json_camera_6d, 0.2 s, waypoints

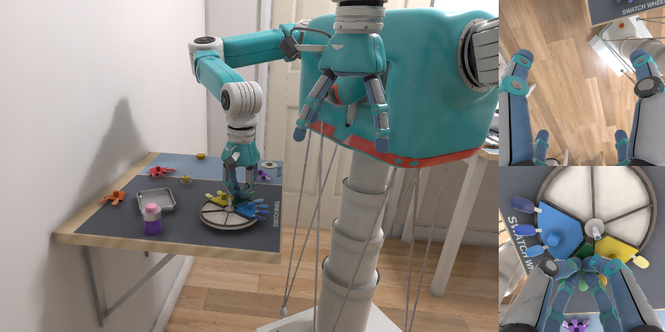R -21 59 737, -2 92 40, -55 -35 76, 7, tips 0 -9 123, 9 0 123, 0 11 123, -11 0 123. L 134 -54 456, -3 92 39, -41 -36 84, 126, tips 0 73 123, 73 0 123, 0 -73 123, -73 0 123. Base. Camera 383, 3 -93 -38
{"right": {"position": [-0.021, 0.059, 0.737], "rotation": [-0.835, 0.204, -0.511, -0.550, -0.345, 0.761], "gripper": 0.007, "thumb": [0.000, -0.009, 0.123], "index": [0.009, 0.000, 0.123], "middle": [0.000, 0.011, 0.123], "ring": [-0.011, 0.000, 0.123]}, "left": {"position": [0.134, -0.054, 0.456], "rotation": [-0.910, 0.139, -0.391, -0.414, -0.360, 0.836], "gripper": 0.126, "thumb": [0.000, 0.073, 0.123], "index": [0.073, 0.000, 0.123], "middle": [0.000, -0.073, 0.123], "ring": [-0.073, 0.000, 0.123]}, "base": [0.000, 0.000, 0.000]}

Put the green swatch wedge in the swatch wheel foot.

{"right": {"position": [-0.021, 0.065, 0.738], "rotation": [-0.834, 0.204, -0.512, -0.551, -0.344, 0.760], "gripper": 0.000, "thumb": [0.000, 0.001, 0.118], "index": [-0.004, 0.000, 0.115], "middle": [0.000, -0.004, 0.115], "ring": [0.004, 0.000, 0.115]}, "left": {"position": [0.134, -0.054, 0.456], "rotation": [-0.910, 0.138, -0.391, -0.414, -0.360, 0.836], "gripper": 0.126, "thumb": [0.000, 0.073, 0.123], "index": [0.073, 0.000, 0.123], "middle": [0.000, -0.073, 0.123], "ring": [-0.073, 0.000, 0.123]}, "base": [0.000, 0.000, 0.000]}
